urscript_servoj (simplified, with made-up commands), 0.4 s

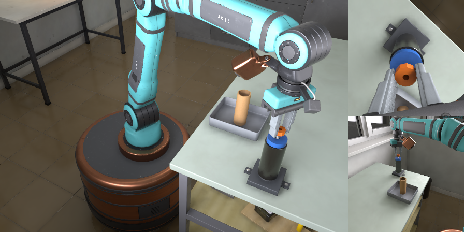R joints 32 11 81 0 89 -168, 662 -368 184, 0 1 -100, -69 -72 0, 27. Camera 643 -1002 686, -30 72 -62, 93 38 -1
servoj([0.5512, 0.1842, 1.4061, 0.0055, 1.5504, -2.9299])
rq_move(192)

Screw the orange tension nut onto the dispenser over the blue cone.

servoj([0.5513, 0.1833, 1.4150, 0.0054, 1.5416, -2.9299])
rq_move(219)
